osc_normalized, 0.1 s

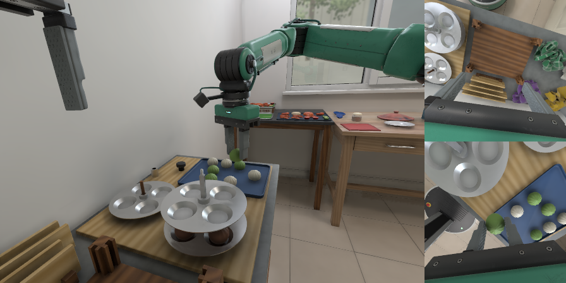R 525 -172 978, -1 0 -100, 81 -59 -1, 36. L 639 204 1152, 0 0 -100, 0 100 0, 110. Base. Camera 449 302 1164, 27 -91 -31, -96 -27 -5

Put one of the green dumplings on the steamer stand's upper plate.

[0.059, 0.120, 0.057, 0.004, -0.005, -0.055, 0.36, 0.000, 0.000, 0.000, 0.000, 0.000, 0.000, -1.00, 0.000, 0.000, 0.000]
